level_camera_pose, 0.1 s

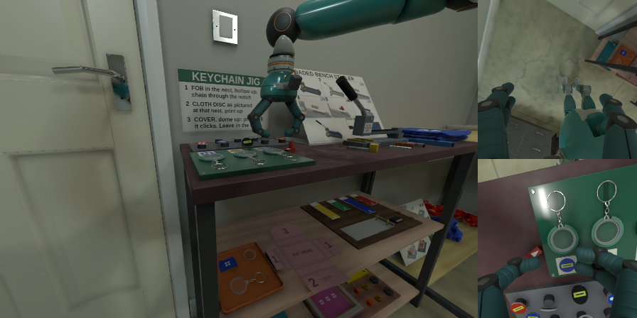R 95 51 415, 0 100 0, -97 0 -25, 46, tips 0 -32 129, 12 31 131, -12 31 131. L -359 -174 -67, 0 100 0, 70 0 72, 126, tips 0 75 145, 12 -74 147, -12 -74 147. Base. Head -46 15. Camera 98, 0 25 97, 100 0 0
R524513354500600500403500475046t500500500i500500500m500500500 L410457233500600500570500572126t500500500i500500500m500500500 B500500500 E500500

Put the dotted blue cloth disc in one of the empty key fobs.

R525513356500600500402500482046t500501500 E501500
